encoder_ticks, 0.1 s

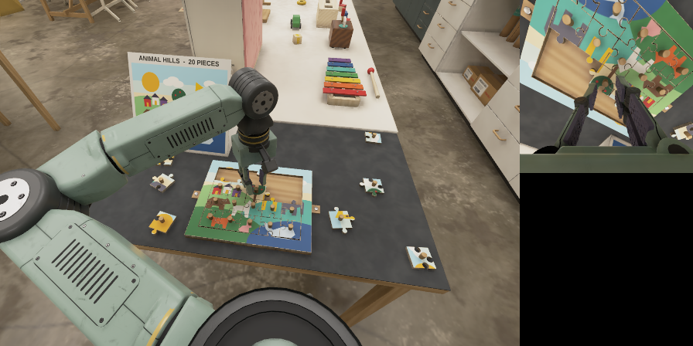R joints -74 93 79 124 81 97 94, 611 80 56, 0 0 -100, -57 82 0, 30. Torso joints 584. Base. Camera 233 11 531, 65 10 -75, 15 -99 0
1208,3111,2946,3456,2969,3154,3122,30,584,0,0,2048

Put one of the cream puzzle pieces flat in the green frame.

1184,3122,2931,3419,2956,3167,3124,32,584,0,0,2048
